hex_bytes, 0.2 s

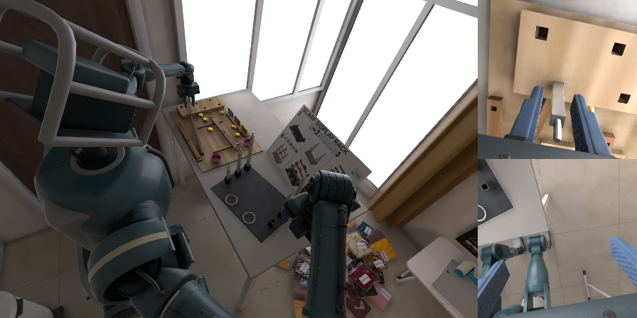R 188 542 234, 0 100 -2, 49 -2 -87, 110. L -214 785 1089, 0 100 0, 89 0 45, 30. Base. Camera 869, 6 74 67, 100 -8 0

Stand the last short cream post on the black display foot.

8008008008008008000007FF8067FE800800800B94800800800
